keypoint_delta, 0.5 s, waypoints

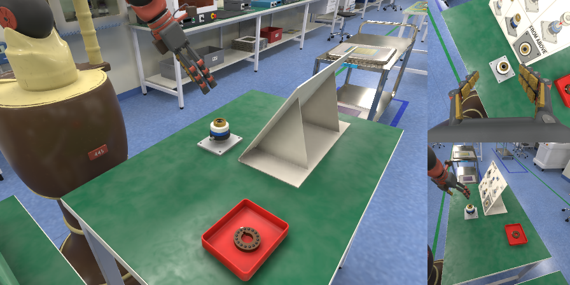R -47 276 744, 46 88 15, 43 -7 -90, 100. Camera 486, -2 55 84, 100 3 0

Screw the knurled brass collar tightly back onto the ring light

R482495498518488507516487506
